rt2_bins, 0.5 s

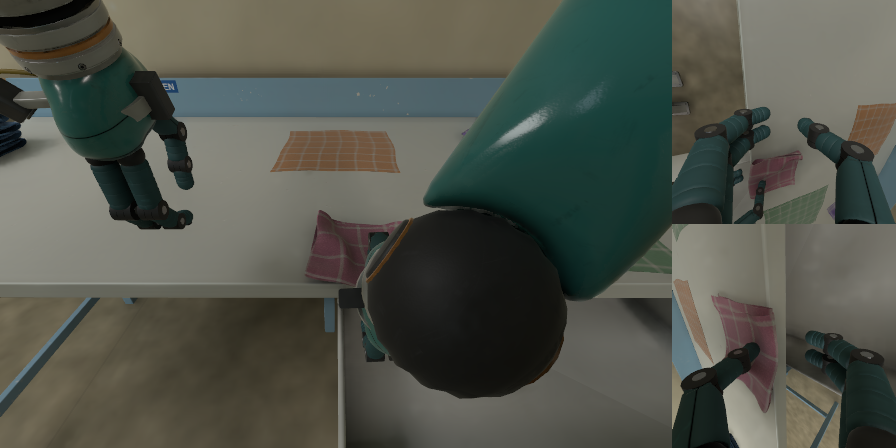R 441 -46 791, 68 1 -74, -74 -4 -68, 50, tips 0 -36 146, 12 31 146, -12 32 146. L 479 168 903, 39 0 -92, 92 0 39, 30, tips 0 24 146, 12 -23 147, -12 -23 147. Base. Head 0 34. Camera 197 0 1059, 83 0 -56, 0 -100 0

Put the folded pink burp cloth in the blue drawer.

0 125 128 129 129 128 126 167 128 128 128 128 125 128 128 126 128 128 128 128 128 128 128 195 128 128 128 128 128 128 128 128 128 128 128 128 128 128
